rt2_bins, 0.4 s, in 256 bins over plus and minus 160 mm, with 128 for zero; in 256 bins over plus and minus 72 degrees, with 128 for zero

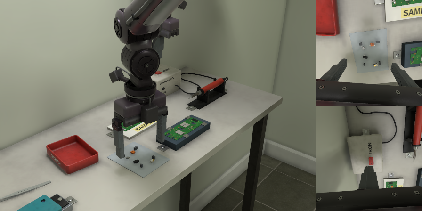R 594 -115 933, 7 -2 -100, -95 31 -7, 0. L 486 245 851, 0 0 -100, -51 -86 0, 103. Base. Camera 153 960 1358, 33 -82 -46, -92 -38 1

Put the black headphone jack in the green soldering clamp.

0 128 128 128 128 128 128 255 134 134 114 128 128 118 162 128 128 128
